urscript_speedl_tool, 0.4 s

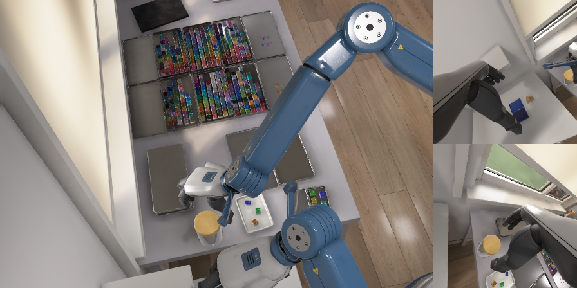R -153 1329 653, -1 100 -2, -87 0 50, 108, tips 21 2 177, 34 131 178, 9 131 178, -14 57 94, -30 55 84. L -41 1102 368, 0 100 0, 98 0 19, 136, tips 22 15 175, 30 -149 177, 6 -149 178, -18 -150 173, -40 -147 146. Camera 1527, -8 83 55, 100 10 0

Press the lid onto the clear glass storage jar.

speedl(in_tool([0.002, -0.018, -0.039, 0.00, 0.00, 0.00]), a=5) # right
rq_move(52) # right
set_thumb([0.000, 0.000, 0.000]) # right
set_index([0.000, 0.000, 0.000]) # right
set_middle([0.000, 0.000, 0.000]) # right
set_ring([0.000, 0.000, 0.000]) # right
set_little([0.000, 0.000, 0.000]) # right
speedl(in_tool([0.000, 0.000, 0.000, 0.00, 0.00, 0.00]), a=5) # left
rq_move(0) # left
set_thumb([0.000, 0.000, 0.000]) # left
set_index([0.000, 0.000, 0.000]) # left
set_middle([0.000, 0.000, 0.000]) # left
set_ring([0.000, 0.000, 0.000]) # left
set_little([0.000, 0.000, 0.000]) # left
